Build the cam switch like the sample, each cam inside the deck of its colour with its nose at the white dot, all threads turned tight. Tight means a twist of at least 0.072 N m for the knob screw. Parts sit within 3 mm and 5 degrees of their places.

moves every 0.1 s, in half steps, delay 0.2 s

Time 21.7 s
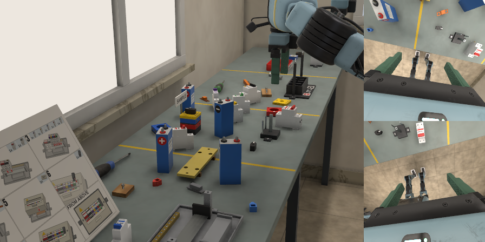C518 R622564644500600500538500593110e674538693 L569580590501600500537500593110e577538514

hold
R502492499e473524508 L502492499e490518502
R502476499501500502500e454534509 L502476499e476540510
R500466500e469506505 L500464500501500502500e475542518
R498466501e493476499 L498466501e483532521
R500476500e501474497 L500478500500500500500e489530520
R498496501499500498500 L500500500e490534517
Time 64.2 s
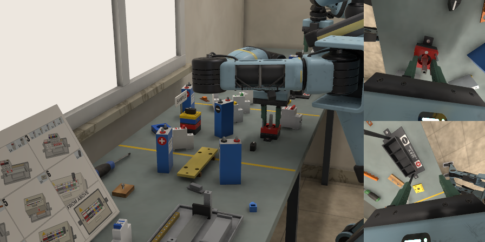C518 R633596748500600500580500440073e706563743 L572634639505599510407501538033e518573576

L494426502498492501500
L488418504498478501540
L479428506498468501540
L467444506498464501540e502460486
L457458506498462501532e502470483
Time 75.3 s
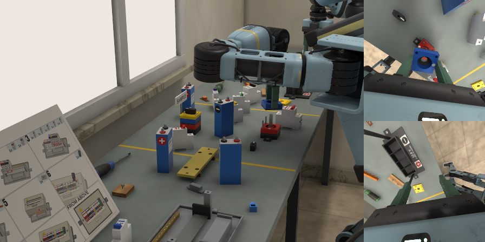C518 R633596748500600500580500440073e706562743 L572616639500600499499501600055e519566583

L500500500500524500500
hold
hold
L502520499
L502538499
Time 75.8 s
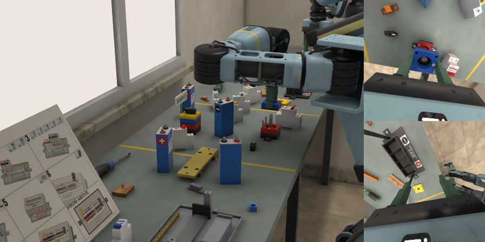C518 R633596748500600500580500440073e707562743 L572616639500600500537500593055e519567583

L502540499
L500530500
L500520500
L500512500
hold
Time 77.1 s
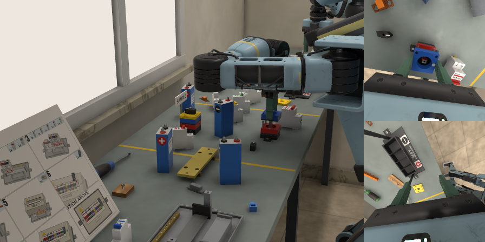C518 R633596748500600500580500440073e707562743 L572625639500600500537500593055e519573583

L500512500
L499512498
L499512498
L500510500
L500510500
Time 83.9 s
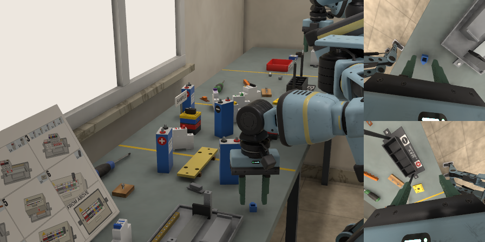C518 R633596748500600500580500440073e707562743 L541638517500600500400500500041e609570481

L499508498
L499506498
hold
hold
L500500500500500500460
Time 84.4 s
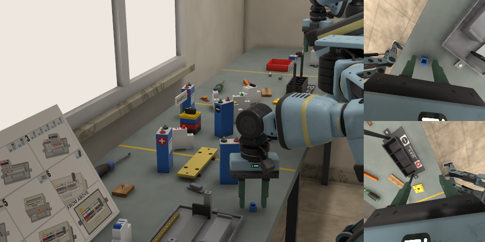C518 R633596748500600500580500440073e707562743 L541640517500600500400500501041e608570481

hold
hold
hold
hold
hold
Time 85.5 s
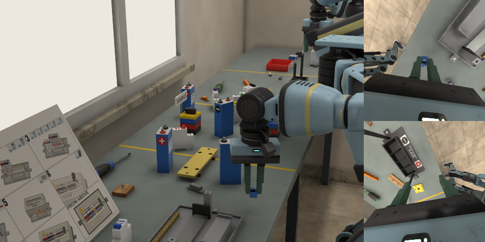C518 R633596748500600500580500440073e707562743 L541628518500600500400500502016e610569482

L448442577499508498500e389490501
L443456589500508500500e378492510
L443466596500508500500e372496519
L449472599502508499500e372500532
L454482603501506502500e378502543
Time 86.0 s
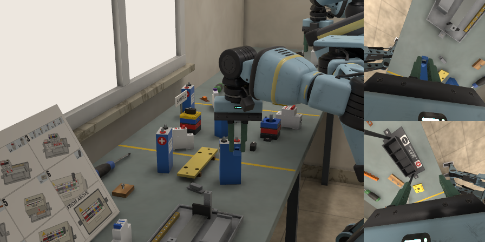C518 R632596748500600500580500440073e707562743 L531608533500600499400500509016e588565482

L460492608501506502500e382512550
L468500612500508500500
L477504613500508500500
L490508613500508500500
L500510612501508502500
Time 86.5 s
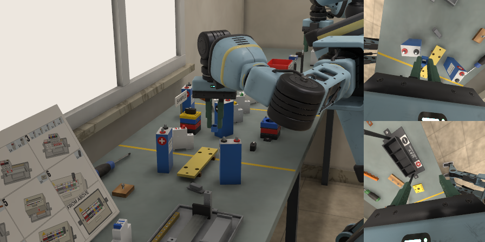C518 R633596748500600500580500440073e706562743 L520604561500600499401500516016e555567495

L513514610501508502500
L526514610501508502500
L539514604502506499500e440510588
L551514600502506499500e448504592
L562512594500508500500
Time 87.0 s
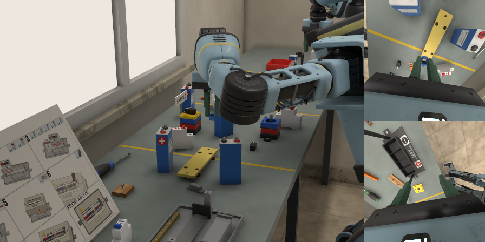C518 R633596748500600500580500440073e706562743 L522607591499600499403500523016e532571517

L569514591500508500500
L576516583502508499500
L584514577502508499500
L589512570502508499500e481500602
L592512568501508502500e486480605
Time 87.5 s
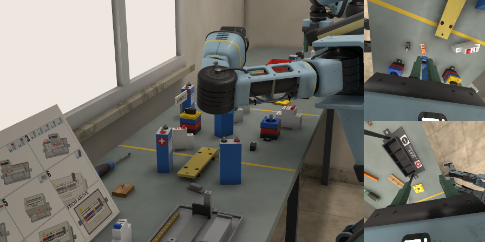C518 R633596748500600500580500440073e707562743 L537610614500600499404500529016e520574543

L595514562500508500500e493480607
L593514556502506499500e503492607
L573510541502504499500
L552506527502504499500
L527508512
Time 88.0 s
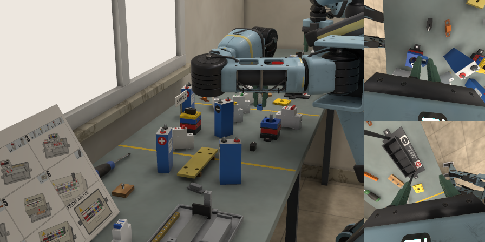C518 R633596748500600500580500440073e706562743 L564614633500600499407500536016e517572572

L507512499
L499512496
L498508497
hold
hold
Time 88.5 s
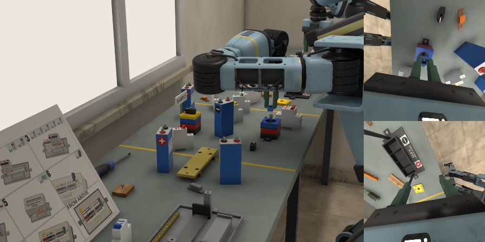C518 R633596748500600500580500440073e706562743 L571617636500600500407500538016e518573580

hold
L501500502
L502502506
L505506509
L505506509
L503506508
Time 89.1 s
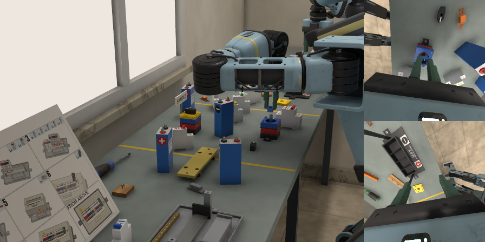C518 R633596748500600500580500440073e706562743 L571618636500600500407500538016e519574580

L503506508
L503508508
L502508506
L501510504
L501510502
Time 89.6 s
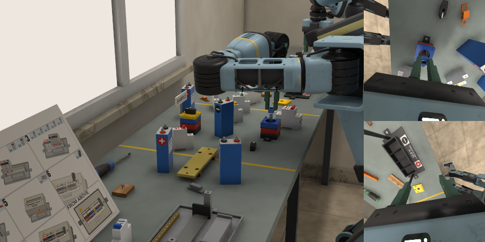C518 R633596748500600500580500440073e706562743 L572619638500600500407500538016e519575583

L500510500
L500510500
L500512500
L500516500
L498514501
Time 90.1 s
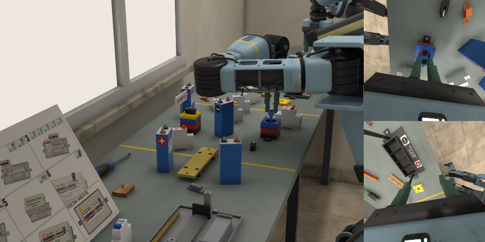C518 R633596748500600500580500440073e706562743 L572621639500600500407500538016e519576583

L498510501
L501510502
L501512502
L501512502
L501510502
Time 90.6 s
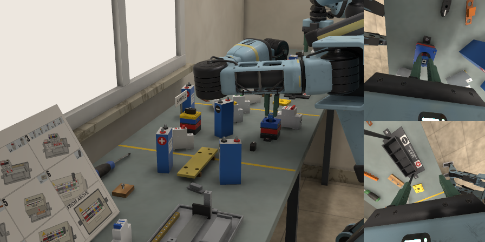C518 R633596748500600500580500440073e706562743 L572625639500600500407500538016e519578583

L501510502
L500512500
L500510500
L500508500
hold
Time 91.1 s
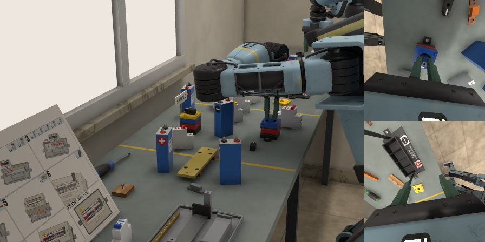C518 R633596748500600500580500440073e706562743 L572628639500600500407500538016e520580582

hold
hold
L500500500500500500517
hold
hold
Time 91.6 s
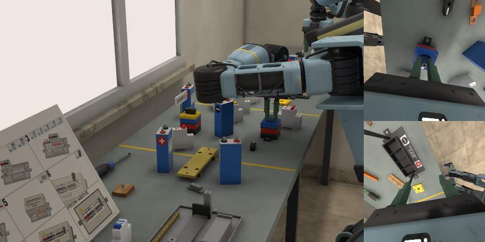C518 R633596748500600500580500440073e706562743 L572629639500600500407500538016e520581582

hold
R485500491500500500507 L500484500
R457500478500498500500 L497452500
R430502463500496500500 L482432486
R413508454500494500500 L460430463
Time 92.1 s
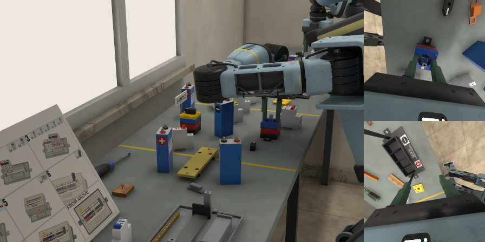C518 R632596747500600500580500440080e706562743 L572628639500600500407500538033e519580582

R410524454500494500500 L441444442e488462410
R417548456500494500500 L427460430
R429570462500494500500e431502509 L422472427
R436584467500494500500e435510505 L420476425
R446590474500494500500 L423474426
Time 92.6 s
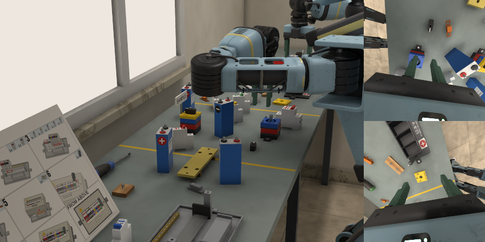C518 R612600737500600500583500444080e685558748 L562613630500600500407500538033e517571565

R462598481501494502500 L423476426
R479598489 L420476425
R492588496 L422474427498500501500
R497570500498500501500 L423474426
R500550500 L422474424
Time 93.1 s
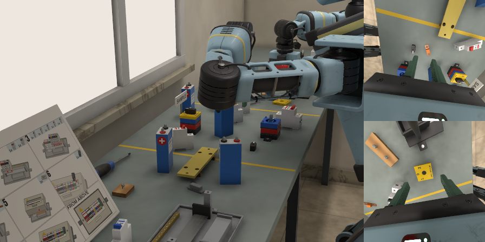C518 R598627730500600500586500448080e672565749 L539606608500600500407500538033e523569535

R500528500e494504499 L422476424
L422476427
L432478437
R501500502 L449484451
L469490471
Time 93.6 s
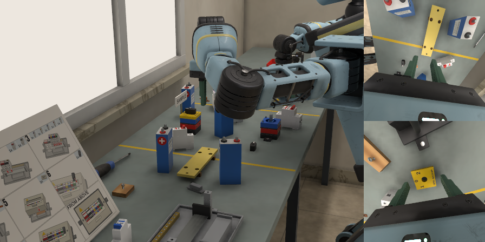C518 R597639730500600500586500449080e670569749 L520599590500600500407500538033e532568516

L486496488
hold
hold
hold
hold
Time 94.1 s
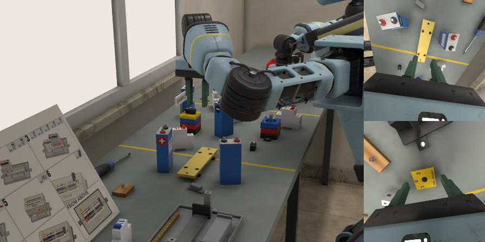C518 R597638730500600500586500448080e671569749 L510596582500600500407500538033e535568513

hold
R500504500
R499508498
R499510498
R500510500
R500510500
R500512500
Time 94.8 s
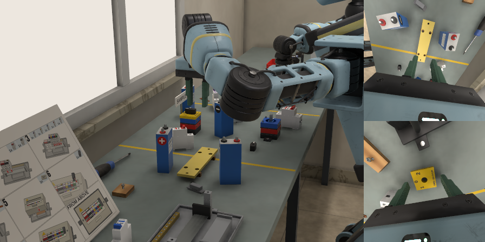C518 R597640729500600500586500448080e670569749 L510596582500600500407500538033e535568513

R500512500
R500510500
R500506500
hold
hold
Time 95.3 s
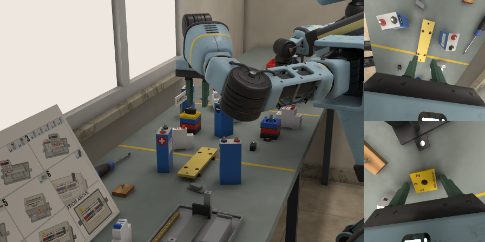C518 R597643730500600500586500448080e670571749 L510596582500600500407500538033e535568513

R500500500500500500460
R500500500500500500460
R500500500500500500460
R500500500500500500460
R500500500500500500490
R500500500500500500490
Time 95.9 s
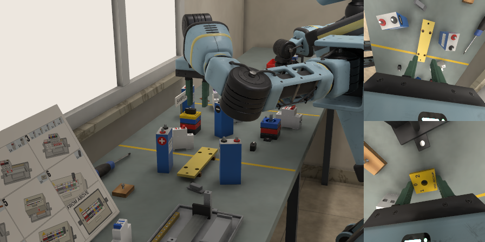C518 R597643730500600500586500448058e670571749 L510596582500600500407500538033e535568513

R500500500500500500490
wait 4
R500468500
R499432498
R500402497500502500500
R500396490502504499500
R495414458502504499500e488458497
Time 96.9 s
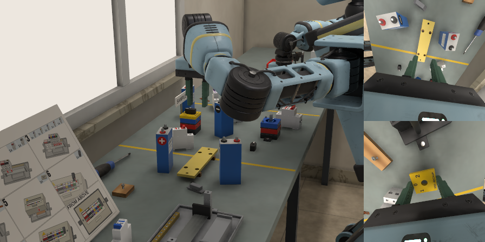C518 R597634729500600500586500448058e671568749 L510596582500600500407500538033e535568513

R490440423500504500500 Le500492497
R489470402499504498500
R486490392499504498500
R486502386499504498500
R485502387500504500500 L500500500
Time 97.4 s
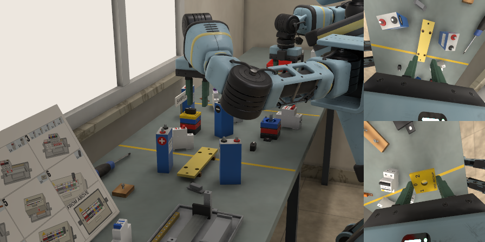C518 R595616712500600500583500445058e665559748 L510596582500600500407500538033e535567513

R485502387500504500500e412486470
R486502389500504500500e413480464
R487500387500504500500
R486500392500504500500
R489500412500504500500
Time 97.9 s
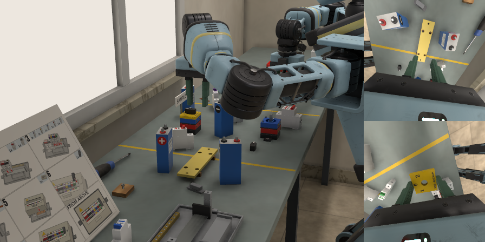C518 R591617685500600500582500442058e643556741 L510596582500600500407500538033e535567513

R491500441
R496500470
hold
hold
hold
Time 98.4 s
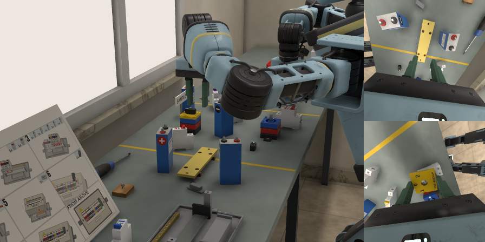C518 R588617664500600501580500440058e626554731 L510596582500600500407500538033e535567513

B500500501
B500503510
B499508527
B498514545
B498517557
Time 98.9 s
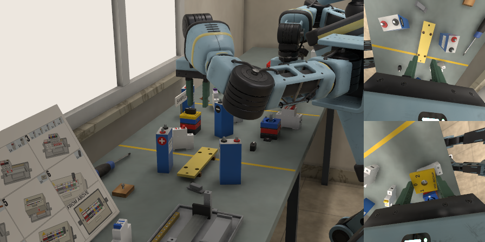C518 R587617663500600500581500442058e624554731 L510596579500600500407500536033e536567511

B498518561
B498517557
B498515547
B499509531
hold
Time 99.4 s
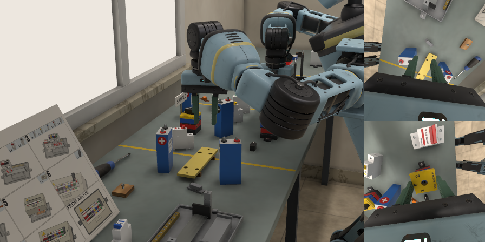C518 R573617640500600501592500460058e597554715 L515596542500600500401500516033e553567483

R500500504498500501500
hold
hold
hold
hold
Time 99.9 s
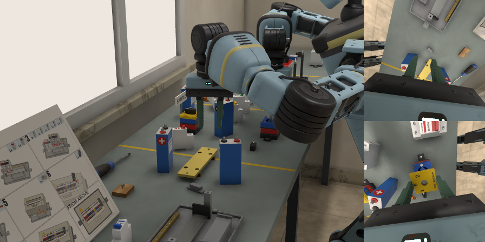C518 R571617637500600500593500463058e590554711 L517596536500600500401500513033e559567476

hold
hold
R501502502
R502506504
R501508506
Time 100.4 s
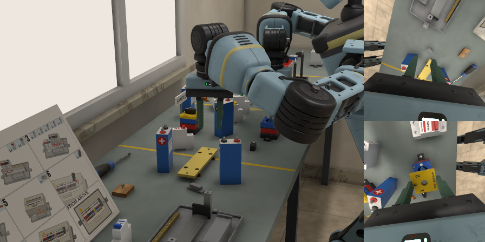C518 R571617637500600500593500463058e590554711 L517596536500600500401500513033e559567476

R501510506
R500510504
R500510504
R501508506
R501510506
